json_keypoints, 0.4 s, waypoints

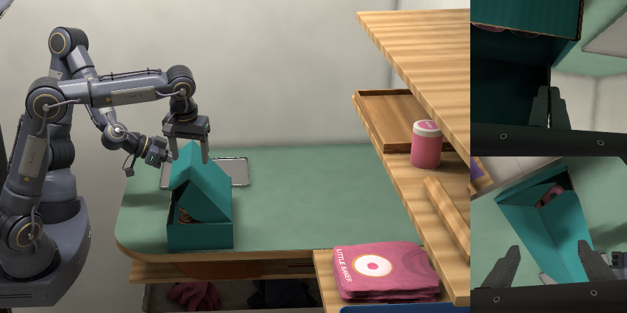R 503 -78 254, 5 19 -98, -95 31 1, 72. L 476 116 137, 90 3 -44, -6 100 -4, 2. Base. Camera 605 -1617 1000, 1 90 -44, 100 -2 -2
{"right": {"points": [497.0, -100.9, 371.8, 546.5, -92.7, 253.5, 459.1, -64.1, 254.7]}, "left": {"points": [369.0, 112.1, 190.3, 475.8, 127.1, 136.6, 477.1, 105.0, 137.5]}, "base": [0.0, 0.0, 0.000]}

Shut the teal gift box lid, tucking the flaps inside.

{"right": {"points": [525.7, -53.2, 361.5, 554.4, -49.4, 236.3, 463.7, -41.6, 249.6]}, "left": {"points": [369.5, 111.4, 190.6, 476.2, 126.0, 136.7, 477.5, 106.0, 137.5]}, "base": [0.1, -0.1, 0.000]}
